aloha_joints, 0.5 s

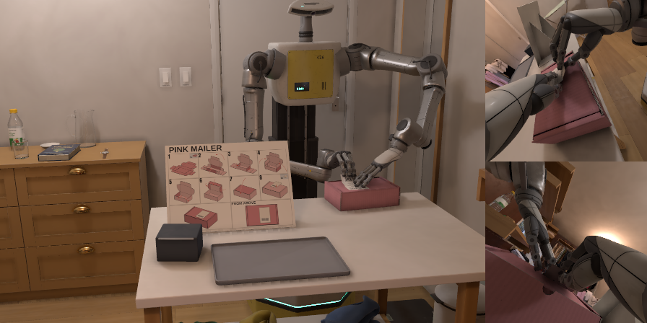R joints 8 8 -49 85 -93 -55 104, 584 -9 100, 86 -6 -50, 50 -3 87, 0, tips 17 43 134, 26 55 135, 7 56 135, -12 52 130. L joints 78 44 -118 80 -22 21 95, 618 100 57, 0 3 -100, -17 99 3, 43, tips 30 -104 102, 29 -157 102, 5 -169 106, -19 -157 105. Torso joints 805. Base. Camera 2279 -820 633, -94 22 -25, 23 97 -2
[1.363, 0.770, -2.053, 1.388, -0.390, 0.364, 1.652, 0.41, 0.030, -0.104, 0.102, 0.029, -0.157, 0.102, 0.005, -0.169, 0.106, -0.019, -0.157, 0.105, 0.132, 0.146, -0.859, 1.479, -1.617, -0.966, 1.808, 0.00, 0.017, 0.043, 0.134, 0.026, 0.055, 0.135, 0.007, 0.056, 0.135, -0.012, 0.052, 0.130, 0.805, 0.000, 0.000, 0.000]

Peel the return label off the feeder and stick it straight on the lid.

[1.372, 0.755, -2.077, 1.376, -0.393, 0.364, 1.667, 0.26, 0.030, -0.105, 0.102, 0.028, -0.152, 0.107, 0.004, -0.163, 0.113, -0.019, -0.156, 0.105, 0.132, 0.146, -0.859, 1.481, -1.616, -0.964, 1.805, 0.00, 0.011, 0.057, 0.128, 0.023, 0.045, 0.132, 0.007, 0.053, 0.133, -0.012, 0.053, 0.130, 0.804, 0.000, 0.000, 0.000]
